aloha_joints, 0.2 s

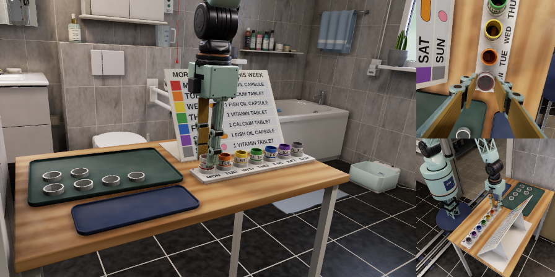R joints 5 43 115 0 22 -95, 721 -58 63, 0 0 -100, -100 0 0, 40. Torso joints 151. Camera 52 356 356, 81 -50 -30, -51 -86 6
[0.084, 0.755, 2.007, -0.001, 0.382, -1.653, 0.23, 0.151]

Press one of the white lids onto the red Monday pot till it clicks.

[0.083, 0.765, 2.009, -0.001, 0.368, -1.651, 0.18, 0.150]
